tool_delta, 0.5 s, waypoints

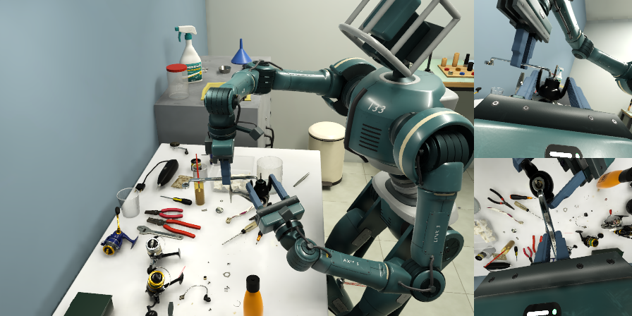R -40 584 939, 3 100 0, -4 0 -100, 12. L 48 600 933, -42 -43 80, 90 -9 43, 56. Base. Camera 1609, -1 49 87, 100 2 0

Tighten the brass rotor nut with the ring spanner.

R503501491496486498488 L500501500500500500491 B500500500
